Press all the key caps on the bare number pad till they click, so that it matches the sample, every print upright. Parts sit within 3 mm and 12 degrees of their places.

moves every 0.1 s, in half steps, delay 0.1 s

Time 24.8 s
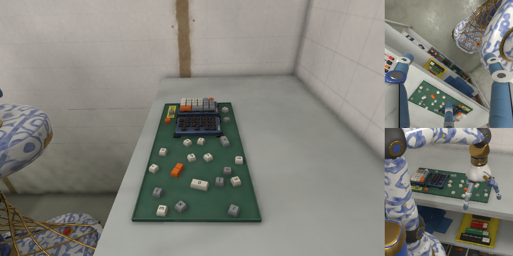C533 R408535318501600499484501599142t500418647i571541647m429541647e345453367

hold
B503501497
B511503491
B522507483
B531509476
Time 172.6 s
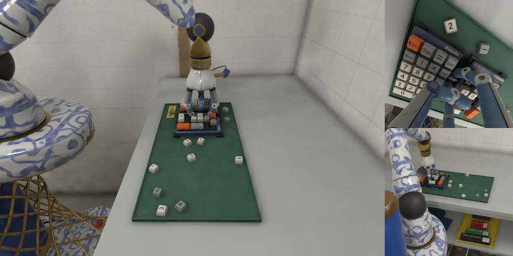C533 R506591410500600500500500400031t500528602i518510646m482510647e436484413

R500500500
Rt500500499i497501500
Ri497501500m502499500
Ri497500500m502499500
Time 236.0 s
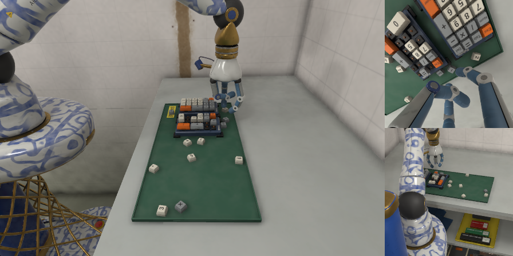C533 R523582403500600499591500542035t500527603i521512647m479512646e447488394

Rt500500497
R500510500t500501499
R500522500t500501500
R500526500t500501502
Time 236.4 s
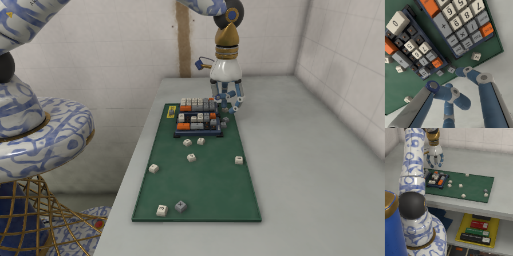C533 R523583403500600499591500542035t500528601i521512647m479512646e448489394

R500522500
R498514499
hold
R500500500
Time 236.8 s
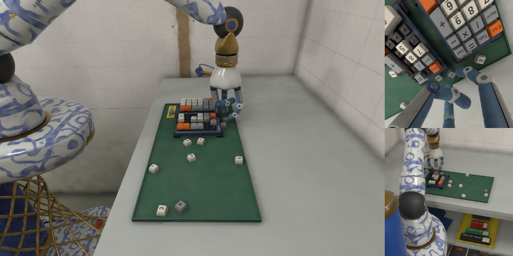C533 R523587403500600499591500542036t500528603i521512647m479512646e449490394

Rt500500499
hold
R500502500
R500504500
R500508500t500500501
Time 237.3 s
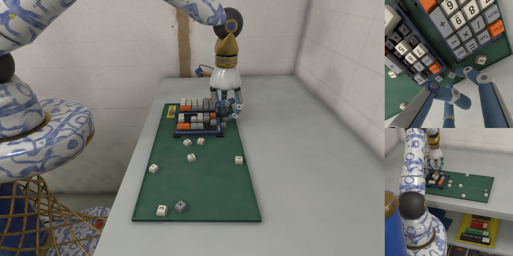C533 R523588403500600499591500541036t500529602i521512647m479512646e449490394

R500510500
R500510500t500500499
R500508500t500500499
R498506500
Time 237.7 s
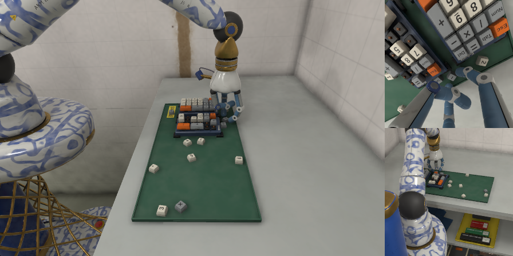C533 R523590403500600499591500541036t500529601i521512647m479512646e450491394

R498504500t500500501
hold
hold
Ri498499500m502499500
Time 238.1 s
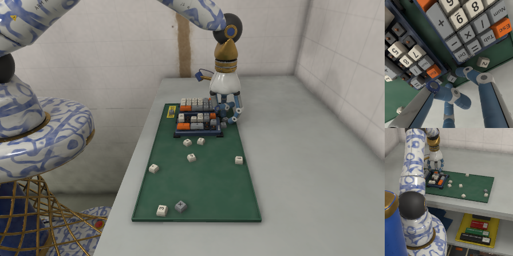C533 R523591403500600499591500541036t500529602i521512647m479512646e450492395

Rt500500499
hold
Ri498499500m502499500
Rt500500501
Ri498499500m502499500
Rm502499500
Ri498499500
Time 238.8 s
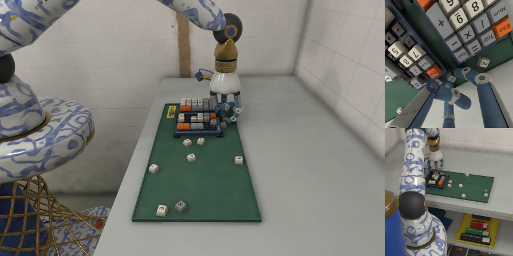C533 R523591403500600499591500541031t500529603i518510647m482511646e450492395

Rm502499500
Ri498499500m502499500
Ri498499500
Ri498499500m502499500
Rm502499500
Ri498499500
Rm502499500
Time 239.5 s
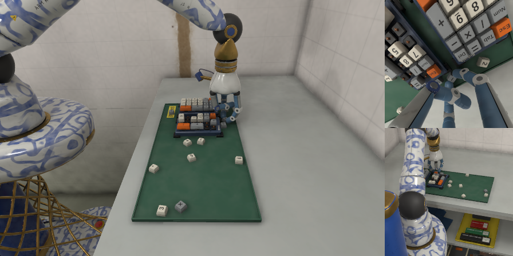C533 R523591403500600499591500541026t500529603i515509647m485509647e450492395

hold
Ri498499500m501498500
hold
hold
Rm502499500
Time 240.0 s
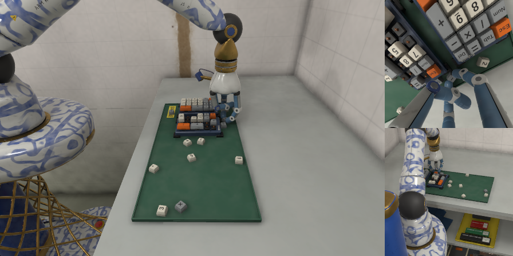C533 R523591403500600499591500541025t500529603i514508648m485507647e450492395

hold
hold
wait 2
R500498498
R500494498
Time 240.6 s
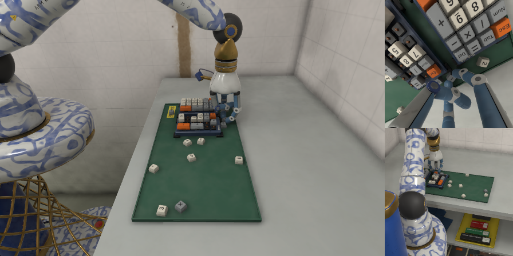C533 R523590403500600499591500541025t500529603i514508648m486507647e450491394

R500488500
R500484500
R500486500
R500490498
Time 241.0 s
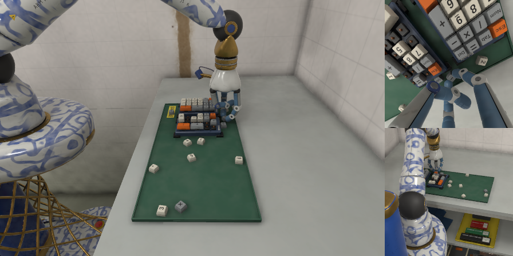C533 R523588403500600499591500541025t500529603i514508648m486507647e449490394

R500496492
R499498480
R498500459
R498500441
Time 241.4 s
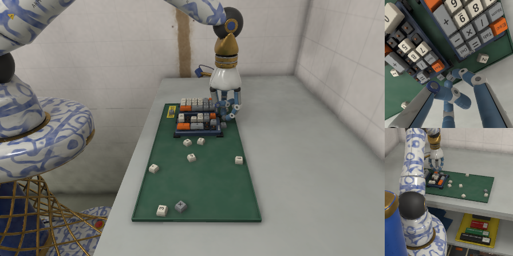C533 R523587400500600499591500542025t500529603i514508648m486507647e449489392

R499500426
R499498418500500502500
R498498424
R499500434
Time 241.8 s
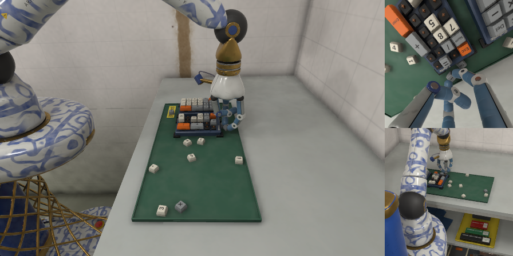C533 R522587383500600500591500542025t500529603i514508648m486507647e449488384

R497500453
R497500472
R499502488
R501506496
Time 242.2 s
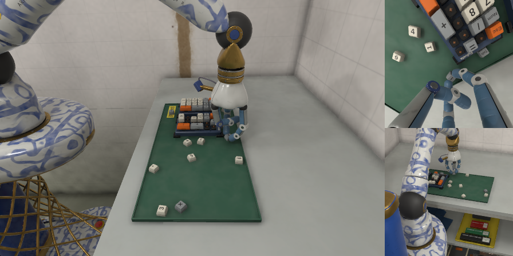C533 R522587374500600500591500542025t500529603i514508648m486507647e449488380

R500512500
R500514500
R500512500
R500508500
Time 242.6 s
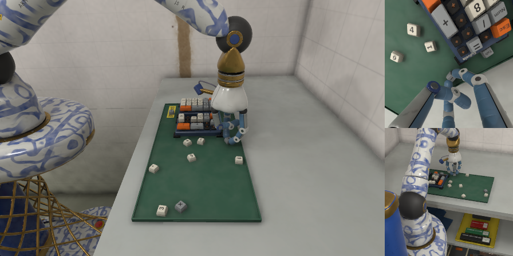C533 R522590374500600500591500542025t500529603i514508648m486507647e450489380

hold
hold
hold
Ri502501500m498501500
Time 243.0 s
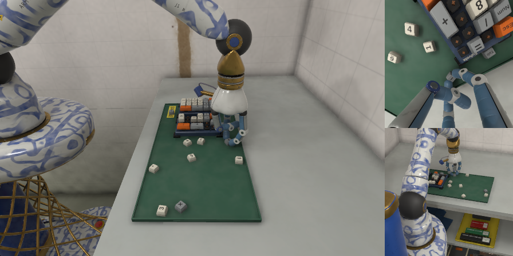C533 R522590374500600500591500542024t500529603i514508648m486507647e450489380

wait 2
Ri502501500m498501500
Ri502501500m499502500
Rm499502500
Ri502501500m499502500
Ri502501500m498501500
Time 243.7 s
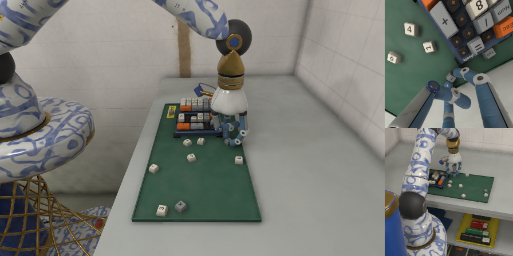C533 R522591374500600500591500542030t500529603i517509648m483510647e451489380

Ri502501500m498501500
Ri502501500
Ri501501500m498501500
Ri501501500
R500498500i502501500m498501500
R500492500m498501500
R500484500i502501500
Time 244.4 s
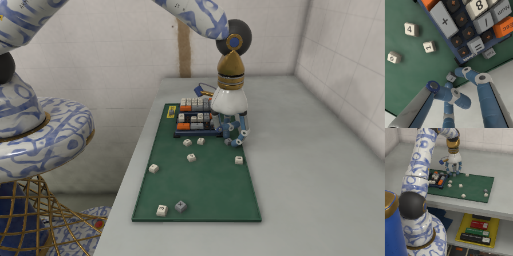C533 R522590374500600500591500542034t500529603i520511648m480511647e450489380

R500480500i502501500
R500480500m499501499
R500488500i500501499
Rm500500499
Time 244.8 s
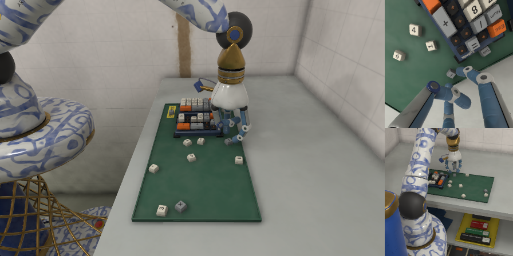C533 R522586374500600500591500542037t500529603i522512648m479512647e449487380

Ri499500499
hold
R499500502502502500500
R498500517502512500500
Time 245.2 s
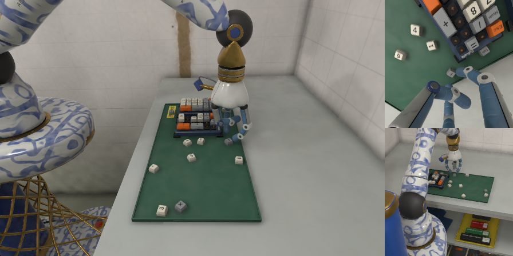C533 R522586375500600500591500541036t500529603i521512647m479512646e449487380

R497498540500526500500t500500499
R495498573498544499500e495498555
R494500594500556498500e492500568
R495500581500550500500
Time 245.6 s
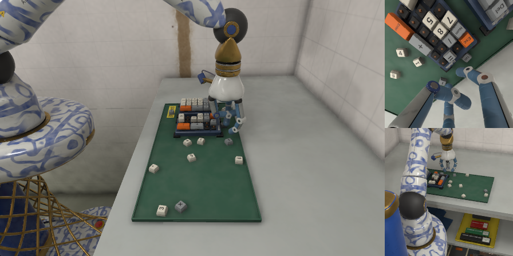C533 R521586389500600500599500511036t500529602i521512647m478512646e448487390

R496500552500534500500t500500501
R498500525500518500500
hold
Rt500500499
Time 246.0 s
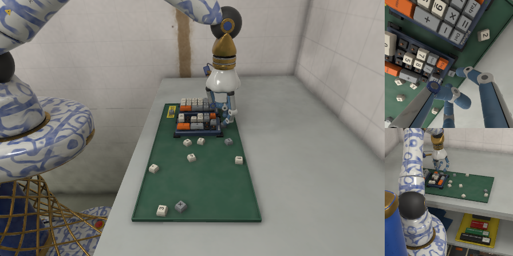C533 R521586396500600500600500495036t500529603i521512647m479512646e447488395

Rt500499500
hold
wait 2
R500502500t500501500
R500506500t500500498
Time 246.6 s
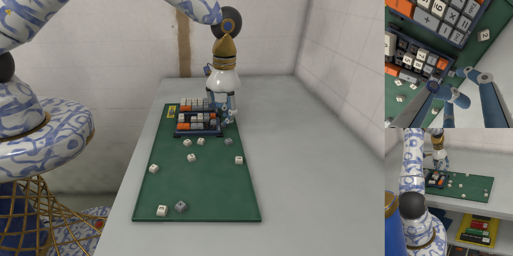C533 R521586396500600500600500495036t500528603i521512647m479512646e447488395

R500510500t500500499
R500510500
R500510500t500500501
R500510500
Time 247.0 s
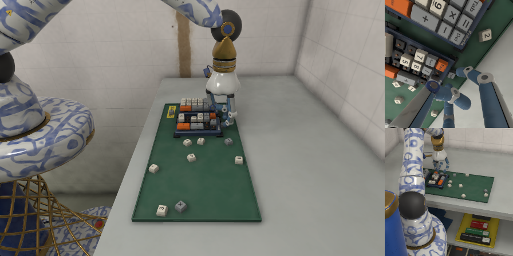C533 R521589396500600500600500495036t500528602i521512647m479512646e448489395

R500510500
R500508500
Rt500500499
hold
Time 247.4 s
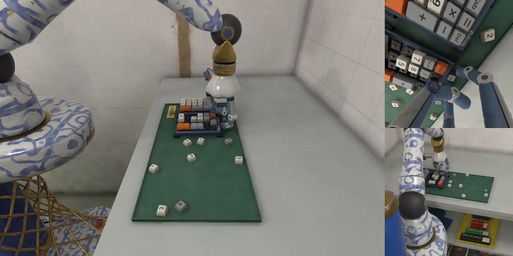C533 R521591396500600500600500495036t500528602i521512647m479512646e449490395

R500500500
Rt500500501
Ri498499500m502499500
hold
hold
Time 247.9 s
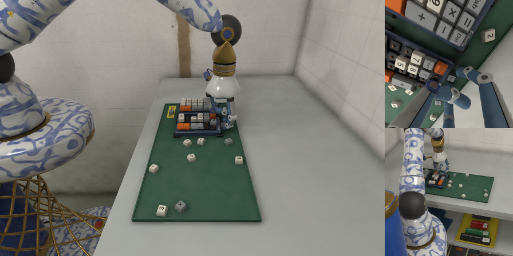C533 R521591396500600500600500495034t500528602i520512647m480512646e449490395

Rt500500499i498499501m502499501
hold
Ri498499500m502499500
Ri498499500m502499500
Rt500500501i498499500
Ri498499500m502499500
Ri498498500m502499500
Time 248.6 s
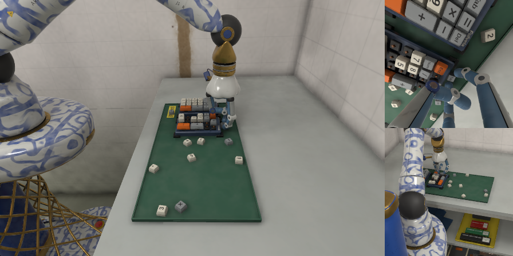C533 R521591396500600500600500495030t500528602i517510647m482510647e449490395

Rt500500499i497498500m502499500
Ri497498499m502499500
Rm503499499
Rt500500501
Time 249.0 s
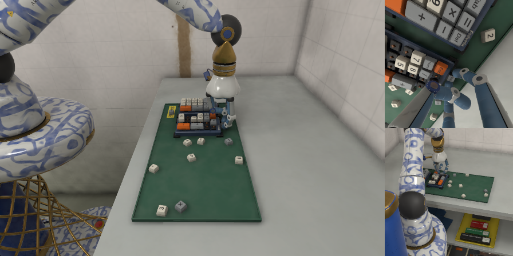C533 R521591396500600500600500495026t500528601i514508647m484509647e449490395

Ri498499500m502499500
hold
hold
Rt500500499
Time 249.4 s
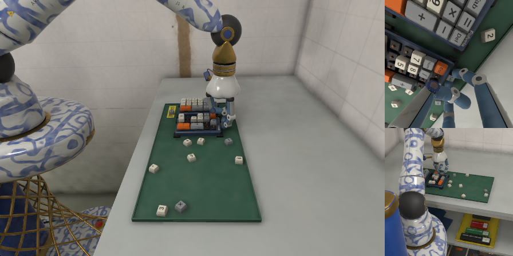C533 R521591396500600500600500495025t500528602i514508647m485508647e449490395

hold
Rm502500499
hold
hold
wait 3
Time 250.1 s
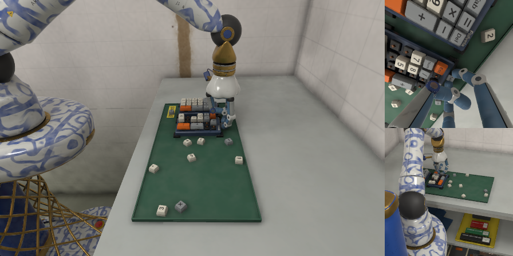C533 R521591396500600500600500495025t500528601i514508647m485508647e449490395

hold
R500498498
R507498496
R515498492
R518500490
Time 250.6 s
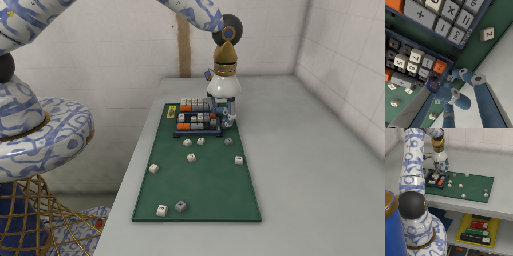C533 R522590395500600500600500495025t500528601i514508647m486508647e449491395

R516500490
R509502494
R504502499
hold
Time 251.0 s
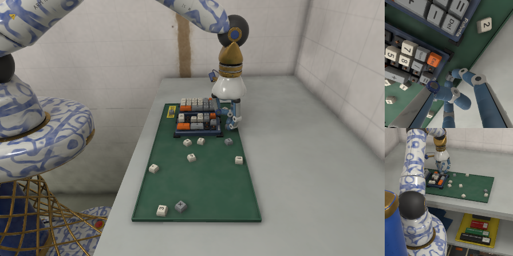C533 R524591394500600500600500495025t500528601i514507647m486508647e451493394

hold
hold
hold
Rt500500501i502501500m498501500
Rt500500499
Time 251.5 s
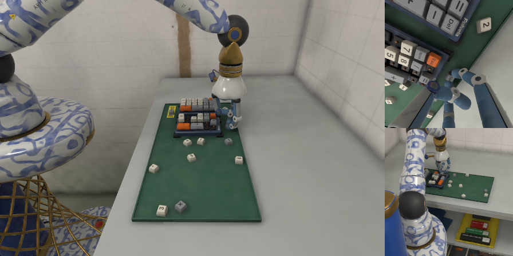C533 R525591394500600500600500495025t500528602i515507647m485508647e451493394

hold
Ri502501500m498501500
Rt500500501i502501500
Rt500500502i501502500m498501500
Ri501502500m498501500
Ri501502500m498501500
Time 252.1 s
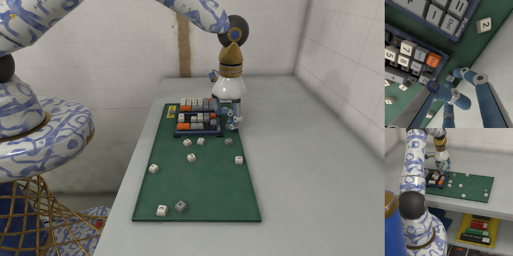C533 R525591394500600500600500495029t500528602i517509647m482510647e451493394

Rt500500499i502501500m499501500
Rm499501500
Rm499501499
Rt500500501i502501500m498501500
R500498500m498501500
R500490500
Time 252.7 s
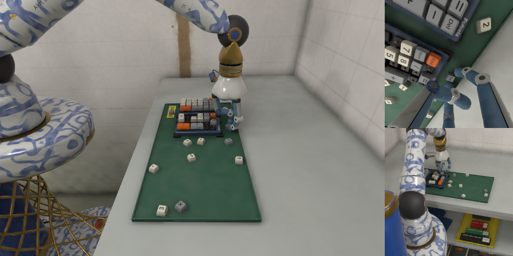C533 R525591394500600500600500495034t500528602i520511647m480511647e451493394

R500482500i502501500m499501500
R500480500t500500499
R498482500
R498490500
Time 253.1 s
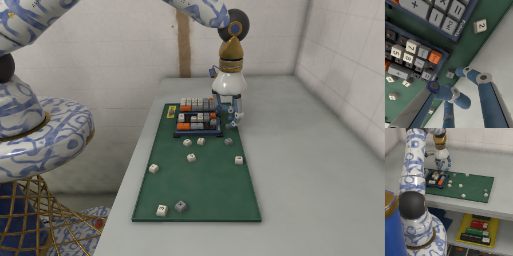C533 R524587394500600500600500495036t500528602i521512647m479512647e450491394

R500496500i500500499
Rt500500501
hold
Rt500488521i496498500m504498500
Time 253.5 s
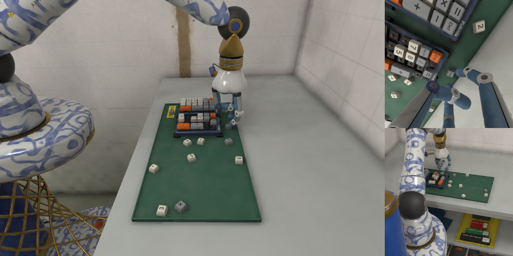C533 R524586394500600500600500495036t500528602i521512646m479512647e450491394

R502498500t500460540i497498500m503498500
R506496499t500459537
R506494499t500465523i499500500
R504496499t500482508
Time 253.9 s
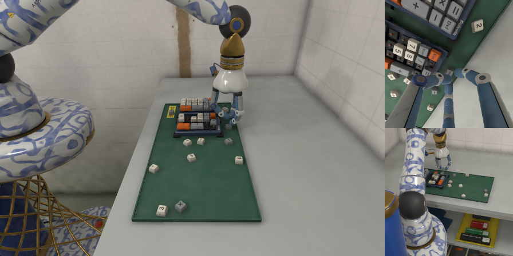C533 R525586394500600500600500495021t500488643i518510647m482510647e450491393

R504498499
hold
hold
hold
hold
